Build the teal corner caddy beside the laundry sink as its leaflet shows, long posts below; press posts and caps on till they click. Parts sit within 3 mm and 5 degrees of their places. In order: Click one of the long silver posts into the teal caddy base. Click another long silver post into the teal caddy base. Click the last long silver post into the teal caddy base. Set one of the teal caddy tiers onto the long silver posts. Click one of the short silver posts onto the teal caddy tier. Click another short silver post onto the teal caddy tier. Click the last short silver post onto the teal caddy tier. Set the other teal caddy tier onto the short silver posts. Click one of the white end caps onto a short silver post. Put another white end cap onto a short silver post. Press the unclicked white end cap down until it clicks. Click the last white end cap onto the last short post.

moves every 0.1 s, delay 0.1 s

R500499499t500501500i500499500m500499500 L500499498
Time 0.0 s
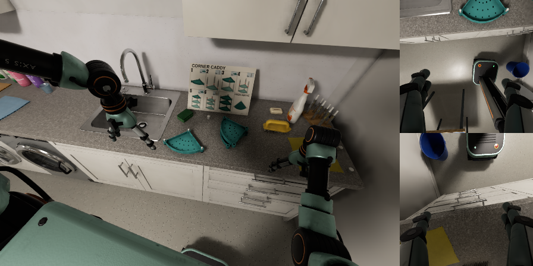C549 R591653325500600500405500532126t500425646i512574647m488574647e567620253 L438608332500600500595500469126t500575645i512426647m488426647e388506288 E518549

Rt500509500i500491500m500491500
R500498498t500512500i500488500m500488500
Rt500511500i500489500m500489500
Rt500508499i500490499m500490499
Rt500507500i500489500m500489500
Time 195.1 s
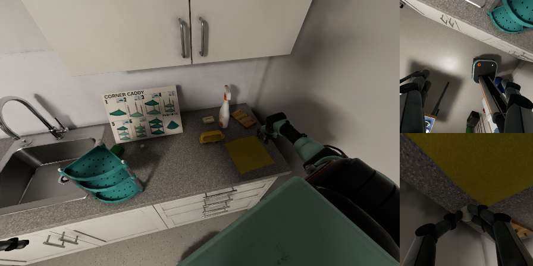C548 R589679400514592536406501534010t500485644i512510646m488516646e590603303 L378608250500600500585500553126t500575645i512426647m488426647e379506183 E468548

R453484490499491501500t500519491i500484492m500483493
R456482490499491500500t500520490i500483491m500482492
R456479489500490501500t500519491i500484492
R459477488500490501500t500517492i500485492m500484493
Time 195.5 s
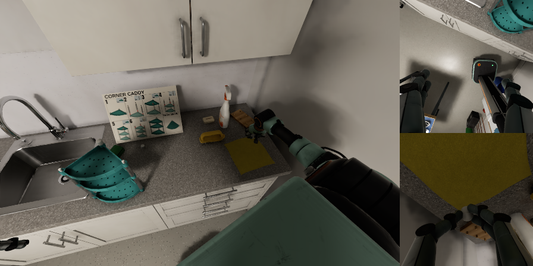C548 R571673397509592537403501523010t500486644i512510646m488516646e591604301 L378608250500600500585500553126t500575645i512426647m488426647e379506183 E468548

R462479488500491501500t500519490i500483491m500482492
R466483490500494501500t500522489i500481490m500480491
R472486493499496501500t500521490i500482491
R479490495499496501500t500515494i500486494m500485494
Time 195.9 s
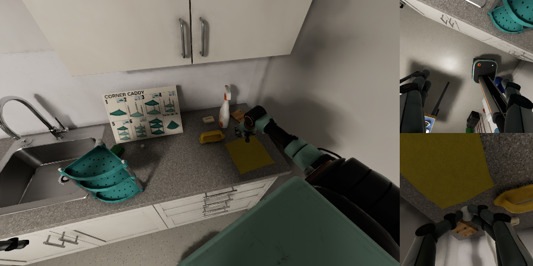C548 R555665393504592538401499512009t500486644i512510646m488516646e590606300 L378608250500600500585500553126t500575645i512426647m488426647e379506184 E468548

R489494497
Ri500486493
Rt500516493
hold
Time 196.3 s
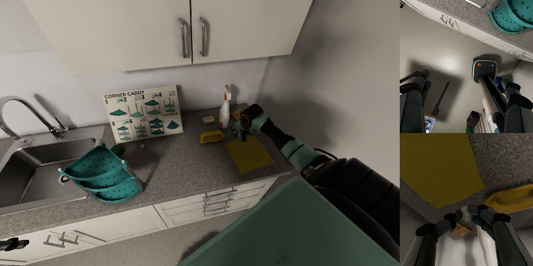C548 R551663392502593537400499509010t500485644i512509646m488516646e589607300 L378608250500600500585500553126t500575645i512426647m488426647e379506183 E468548

hold
R500499499
B500500503
B501501513
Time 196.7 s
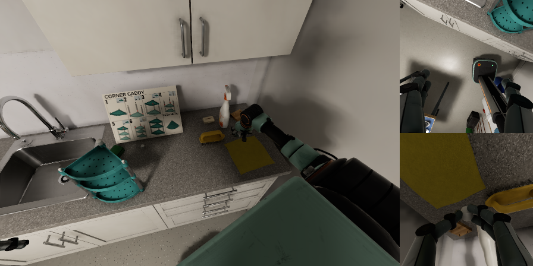C548 R551663392502593537400499509010t500485644i512509646m488516646e589607300 L378608250500600500585500553126t500575645i512426647m488426647e379506183 E468548

B501503526
B502506540
B502508552
B502509560
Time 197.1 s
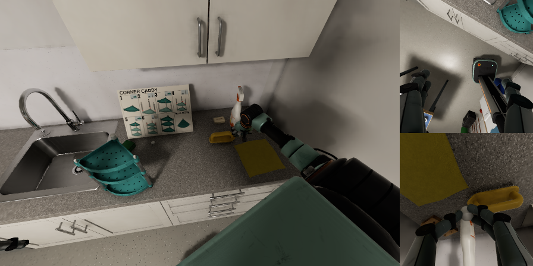C548 R550663392502593537400498509010t500485644i512509646m488516646e590607298 L378608250500600499585500553126t500575645i512426647m488426647e378506185 E468548

B502509568
B503510572
B503510571
B503510571
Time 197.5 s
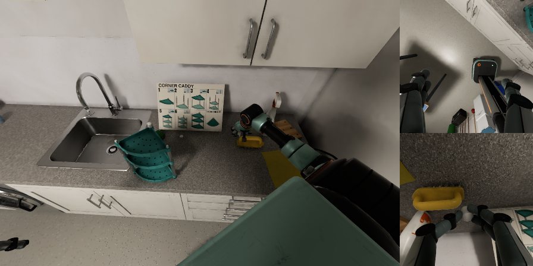C548 R551663392502593537400499509010t500485644i512509646m488516646e592607298 L378608250500600500585500553126t500575645i512426647m488426647e379506187 E468548

B502509566
B502508559
B502507550
B501505536
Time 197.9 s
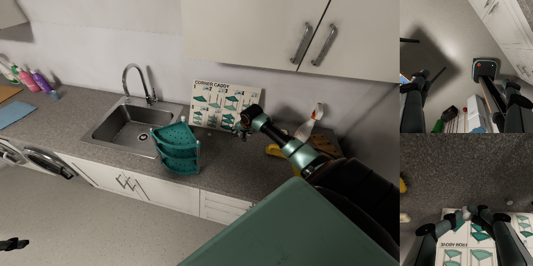C548 R551663392502593537400499509010t500485644i512509646m488516646e591607299 L378608250500600500585500553126t500575645i512426647m488426647e379506185 E468548

B501503524
hold
hold
hold
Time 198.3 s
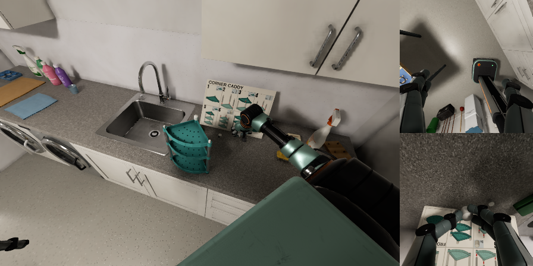C548 R551663392503593537400499509010t500485644i512509646m488516646e589607301 L378608250500600500585500553126t500575645i512426647m488426647e380506183 E468548

hold
hold
hold
R490491499500498500500
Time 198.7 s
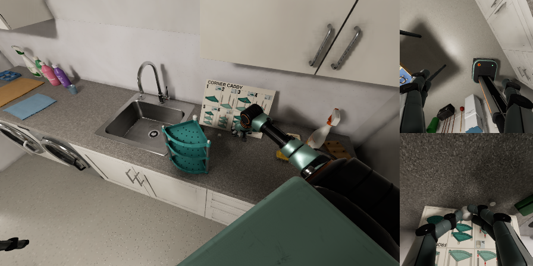C548 R551663392502593537400499509010t500485644i512509646m488516646e588607300 L378608250500600500585500553126t500575645i512426647m488426647e379506183 E468548

R481483501500495500500
R473474506500494500500
R468468509500494500500
R464465511500494500500
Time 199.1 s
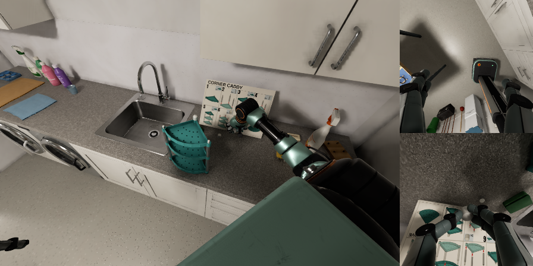C548 R539653394499593537400499501010t500485644i512509646m488516646e580610305 L378608250500600500585500553126t500575645i512426647m488426647e379506184 E468548

R464465511500494499500
R463464512501494499500m500484493
R462466511501494500500
R460468510501494500500
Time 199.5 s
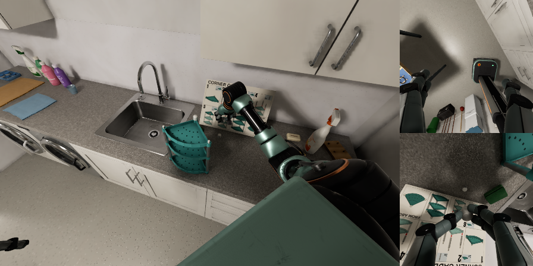C548 R526640399497593538400500493010t500485644i512509646m488515646e568611311 L378608250500600500585500553126t500575645i512426647m488426647e379506183 E468548

R457470509501493500500
R456475505500493501500
R454478500500493501500
R452481493501492501500
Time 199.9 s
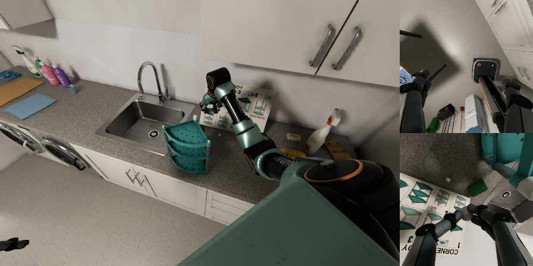C548 R503627402491592537402499481010t500485645i512509646m488515646e542609319 L378608250500600500585500553126t500575645i512426647m488426647e379506183 E468548

R453485487501492501500
R454487480500492501500
R456487475499491501500
R459487471499491501500
